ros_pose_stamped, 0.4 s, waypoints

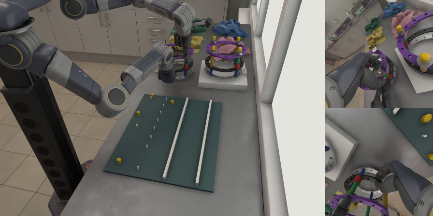R 495 211 52, 12 94 -31, -4 -31 -95, 0, tips 14 39 123, 23 54 125, 6 52 126, -10 43 56, -22 42 51. L 554 235 138, 0 0 -100, 3 -100 0, 35, tips 15 -22 124, 24 -72 125, 7 -72 126, -10 -40 66, -21 -39 60. Base. Camera 548 -823 641, -9 78 -62, 100 8 -4
right_pose: {position: {x: 0.4953, y: 0.2108, z: 0.0522}, orientation: {x: -0.807, y: 0.049, z: -0.037, w: 0.587}}
right_gripper: {position: 0.0000}
right_thumb: {thumb_x: 0.0145, thumb_y: 0.0392, thumb_z: 0.1234}
right_index: {index_x: 0.0230, index_y: 0.0535, index_z: 0.1252}
right_middle: {middle_x: 0.0060, middle_y: 0.0525, middle_z: 0.1257}
right_ring: {ring_x: -0.0100, ring_y: 0.0435, ring_z: 0.0556}
right_little: {little_x: -0.0220, little_y: 0.0417, little_z: 0.0506}
left_pose: {position: {x: 0.5542, y: 0.2355, z: 0.1377}, orientation: {x: 1.000, y: 0.014, z: 0.001, w: 0.001}}
left_gripper: {position: 0.0353}
left_thumb: {thumb_x: 0.0149, thumb_y: -0.0217, thumb_z: 0.1241}
left_index: {index_x: 0.0240, index_y: -0.0716, index_z: 0.1249}
left_middle: {middle_x: 0.0066, middle_y: -0.0724, middle_z: 0.1259}
left_ring: {ring_x: -0.0098, ring_y: -0.0400, ring_z: 0.0659}
left_little: {little_x: -0.0215, little_y: -0.0391, little_z: 0.0597}
base: {forward: 0.0000, left: 0.0000, turn_left: 0.000}

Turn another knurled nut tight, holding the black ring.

right_pose: {position: {x: 0.4953, y: 0.2112, z: 0.0523}, orientation: {x: -0.809, y: 0.052, z: -0.038, w: 0.585}}
right_thumb: {thumb_x: 0.0157, thumb_y: 0.0642, thumb_z: 0.1122}
right_index: {index_x: 0.0219, index_y: 0.0446, index_z: 0.1220}
right_middle: {middle_x: 0.0040, middle_y: 0.0281, middle_z: 0.1073}
right_ring: {ring_x: -0.0103, ring_y: 0.0429, ring_z: 0.0558}
right_little: {little_x: -0.0217, little_y: 0.0416, little_z: 0.0505}
left_pose: {position: {x: 0.5544, y: 0.2351, z: 0.1373}, orientation: {x: 1.000, y: 0.013, z: 0.000, w: 0.001}}
left_gripper: {position: 0.0227}
left_thumb: {thumb_x: 0.0150, thumb_y: -0.0284, thumb_z: 0.1241}
left_index: {index_x: 0.0240, index_y: -0.0657, index_z: 0.1249}
left_middle: {middle_x: 0.0066, middle_y: -0.0631, middle_z: 0.1252}
left_ring: {ring_x: -0.0098, ring_y: -0.0400, ring_z: 0.0656}
left_little: {little_x: -0.0213, little_y: -0.0391, little_z: 0.0598}
